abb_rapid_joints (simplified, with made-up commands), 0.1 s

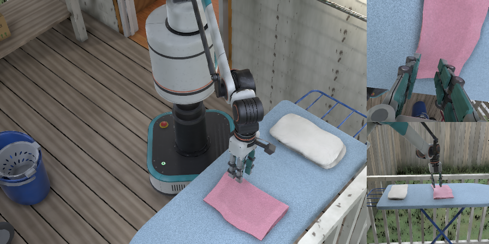R joints 77 50 121 -5 86 -34, 180 -753 974, -8 -9 -99, -68 -73 12, 35. Torso joints 151. Camera 83 -1707 2304, -4 66 -75, 100 -1 -7
MoveAbsJ [77.0,49.9,121.4,-5.5,85.9,-33.7], v10, fine, tool0;
g_MoveTo 34.7;
Set_torso [150.5];

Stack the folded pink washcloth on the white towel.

MoveAbsJ [75.1,47.4,123.9,-7.8,85.4,-31.8], v300, fine, tool0;
